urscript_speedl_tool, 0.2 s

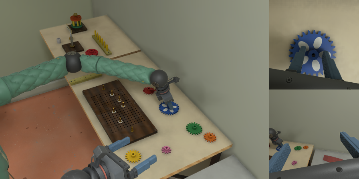R 17 697 537, 78 7 63, 62 -25 -74, 110. L 196 1095 1145, 34 94 10, 28 0 -96, 37. Base. Camera 1121, 1 65 76, 100 -1 0

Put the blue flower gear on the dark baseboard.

speedl(in_tool([0.001, -0.002, 0.001, 0.00, 0.00, 0.00]), a=5) # right
rq_move(0) # right
speedl(in_tool([-0.008, 0.003, 0.010, 0.00, 0.00, 0.00]), a=5) # left
rq_move(170) # left
set_base([0.000, 0.000, 0.00])
